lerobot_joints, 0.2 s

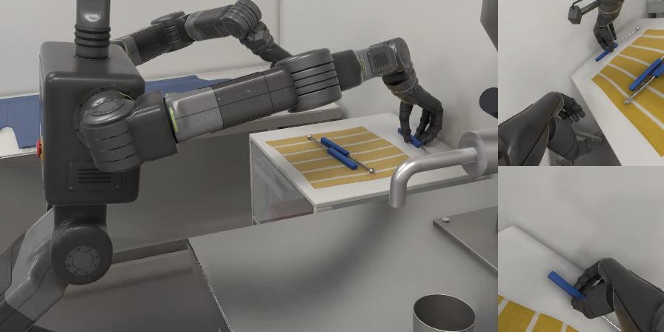R joints 111 10 -111 50 -90 55 -133, 728 -67 232, -4 7 -100, 100 -1 -4, 12, tips 15 32 125, 21 59 126, 4 58 125, -13 54 123, -28 55 109. L joints 102 46 -76 117 66 -88 64, 507 147 288, -1 0 -100, -100 9 1, 40, tips 15 -20 124, 21 -74 126, 4 -74 125, -12 -75 122, -28 -77 109. Torso joints 187. Base. Camera -33 -1168 749, 29 87 -41, 94 -33 -3
{"right_j1.pos": 111.3, "right_j2.pos": 9.8, "right_j3.pos": -111.2, "right_j4.pos": 49.8, "right_j5.pos": -89.9, "right_j6.pos": 54.9, "right_j7.pos": -133.4, "right_grip.pos": 12, "right_thumb_x.pos": 15.2, "right_thumb_y.pos": 31.5, "right_thumb_z.pos": 125.1, "right_index_x.pos": 21.5, "right_index_y.pos": 58.6, "right_index_z.pos": 125.9, "right_middle_x.pos": 3.7, "right_middle_y.pos": 57.8, "right_middle_z.pos": 125.1, "right_ring_x.pos": -13.0, "right_ring_y.pos": 54.1, "right_ring_z.pos": 122.6, "right_little_x.pos": -28.1, "right_little_y.pos": 55.1, "right_little_z.pos": 109.2, "left_j1.pos": 102.5, "left_j2.pos": 45.9, "left_j3.pos": -76.4, "left_j4.pos": 117.2, "left_j5.pos": 66.1, "left_j6.pos": -87.5, "left_j7.pos": 64.1, "left_grip.pos": 41, "left_thumb_x.pos": 14.7, "left_thumb_y.pos": -19.5, "left_thumb_z.pos": 124.0, "left_index_x.pos": 20.7, "left_index_y.pos": -74.2, "left_index_z.pos": 125.6, "left_middle_x.pos": 3.5, "left_middle_y.pos": -74.1, "left_middle_z.pos": 125.3, "left_ring_x.pos": -12.5, "left_ring_y.pos": -74.6, "left_ring_z.pos": 121.8, "left_little_x.pos": -27.9, "left_little_y.pos": -76.9, "left_little_z.pos": 109.5, "t1.pos": 187.1, "forward.pos": 0.0, "left.pos": 0.0, "turn_left.pos": 0.0}

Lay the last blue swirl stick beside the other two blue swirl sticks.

{"right_j1.pos": 111.3, "right_j2.pos": 9.4, "right_j3.pos": -111.2, "right_j4.pos": 49.6, "right_j5.pos": -89.9, "right_j6.pos": 55.1, "right_j7.pos": -133.2, "right_grip.pos": 10, "right_thumb_x.pos": 14.8, "right_thumb_y.pos": 31.6, "right_thumb_z.pos": 124.3, "right_index_x.pos": 20.4, "right_index_y.pos": 59.5, "right_index_z.pos": 125.5, "right_middle_x.pos": 3.7, "right_middle_y.pos": 52.7, "right_middle_z.pos": 125.1, "right_ring_x.pos": -12.8, "right_ring_y.pos": 54.7, "right_ring_z.pos": 121.1, "right_little_x.pos": -27.9, "right_little_y.pos": 53.3, "right_little_z.pos": 109.1, "left_j1.pos": 102.5, "left_j2.pos": 45.9, "left_j3.pos": -76.4, "left_j4.pos": 117.2, "left_j5.pos": 66.1, "left_j6.pos": -87.5, "left_j7.pos": 64.1, "left_grip.pos": 41, "left_thumb_x.pos": 14.8, "left_thumb_y.pos": -19.4, "left_thumb_z.pos": 124.0, "left_index_x.pos": 20.7, "left_index_y.pos": -74.0, "left_index_z.pos": 124.9, "left_middle_x.pos": 3.6, "left_middle_y.pos": -74.2, "left_middle_z.pos": 125.2, "left_ring_x.pos": -12.6, "left_ring_y.pos": -74.4, "left_ring_z.pos": 121.7, "left_little_x.pos": -28.1, "left_little_y.pos": -77.2, "left_little_z.pos": 109.4, "t1.pos": 187.0, "forward.pos": 0.0, "left.pos": 0.0, "turn_left.pos": 0.0}
